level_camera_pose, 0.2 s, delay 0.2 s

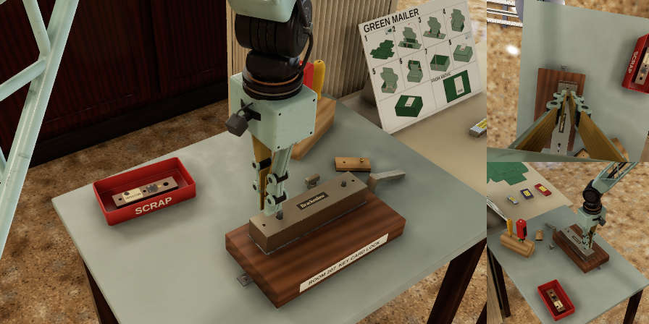R 46 633 674, 1 100 2, -56 -1 83, 7. Base. Camera 778, 0 63 78, 100 0 0
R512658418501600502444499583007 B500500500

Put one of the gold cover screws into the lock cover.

R510662417500600500444500583000
